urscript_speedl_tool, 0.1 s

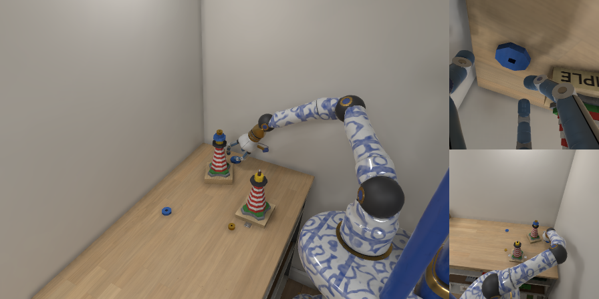R 65 795 1137, -47 84 25, -54 -5 -84, 61, tips 0 -74 147, 7 4 147, -29 17 147. Base. Camera 843, 1 56 83, 100 -2 0

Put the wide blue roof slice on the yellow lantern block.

speedl(in_tool([0.011, 0.019, 0.089, 0.00, 0.00, 0.00]), a=5)
rq_move(144)
set_thumb([0.000, 0.000, 0.000])
set_index([0.000, 0.000, 0.000])
set_middle([0.000, 0.000, 0.000])
set_base([0.000, 0.000, 0.00])
